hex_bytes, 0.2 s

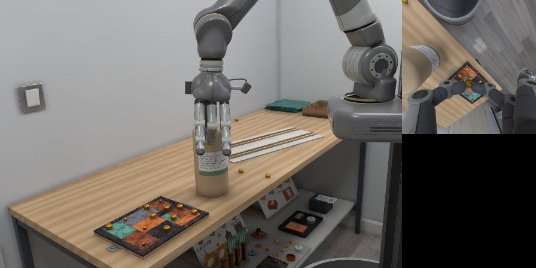R 6 294 939, -8 99 -7, 7 -7 -100, 10, tips 0 -19 158, 30 114 166, 0 14 160, -30 117 163. Base. Camera 510, -2 28 96, 100 5 0

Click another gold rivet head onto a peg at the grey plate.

53783783F8357EB9C2F52800800800800800800800800800800800800800800800
